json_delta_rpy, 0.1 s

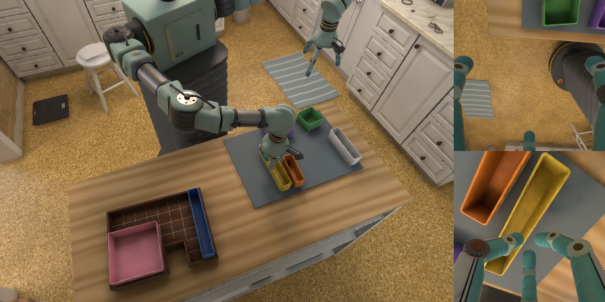R 585 -2 88, 0 0 -100, -33 -94 0, 17, tips 0 -17 147, 14 8 146, -14 8 146. L 424 401 224, 0 0 -100, 26 -97 0, 142, tips 0 82 147, 71 -41 147, -71 -41 147. Base. Camera 886 -466 945, -43 36 -83, 65 76 -1

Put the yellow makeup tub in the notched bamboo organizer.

{"right": {"position": {"x": 0.0, "y": 0.2, "z": -7.9}}}
